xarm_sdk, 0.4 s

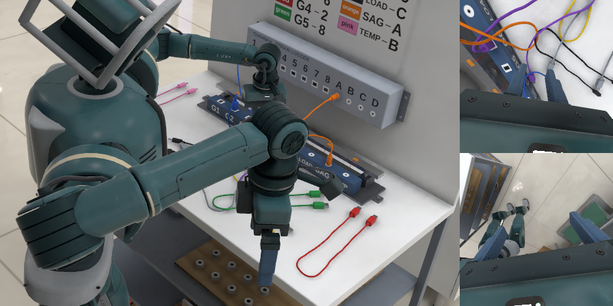R 312 -366 412, 0 0 -100, 0 -100 0, 110. L 418 461 112, 4 5 -100, -99 -12 -5, 34. Base. Camera 171 -1109 1090, 9 82 -56, 100 -5 8
right.set_servo_cartesian([311.7, -365.9, 411.7, 180.0, 0.0, 0.1])
right.set_gripper_position(850)
left.set_servo_cartesian([418.2, 461.3, 112.4, -177.1, 2.7, -83.2])
left.set_gripper_position(259)
base.move(0.0, 0.0, 0.0)

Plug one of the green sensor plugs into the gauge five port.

right.set_servo_cartesian([311.6, -365.9, 411.7, 180.0, 0.0, 0.1])
left.set_servo_cartesian([434.3, 477.4, 95.4, -178.6, -2.2, -64.4])
left.set_gripper_position(228)
base.move(0.2, 0.1, 0.0)
